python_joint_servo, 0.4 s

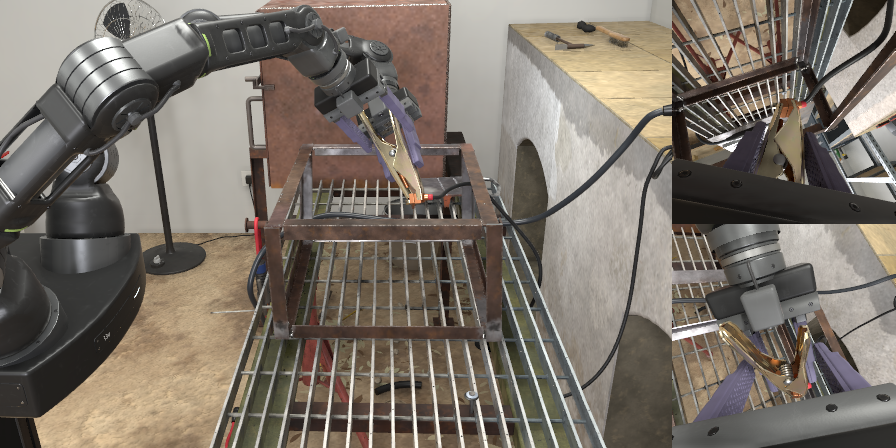R joints -18 47 39 70 -58 50 -21, 620 212 297, 52 41 -75, 85 -18 50, 75. L joints 10 37 -9 65 43 78 -143, 650 194 241, 22 -80 -57, 84 -14 53, 46. Torso joints 515. Camera 618 -949 642, -7 91 -41, 100 7 -3
right.servo_j([-0.320, 0.825, 0.678, 1.230, -1.009, 0.881, -0.364])
right.gripper.move(0.075)
left.servo_j([0.179, 0.651, -0.149, 1.131, 0.743, 1.369, -2.494])
left.gripper.move(0.046)
torso.move(0.515)

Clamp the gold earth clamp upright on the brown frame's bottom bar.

right.servo_j([-0.328, 0.831, 0.669, 1.227, -1.018, 0.877, -0.361])
right.gripper.move(0.035)
left.servo_j([0.180, 0.650, -0.149, 1.133, 0.744, 1.368, -2.497])
left.gripper.move(0.036)
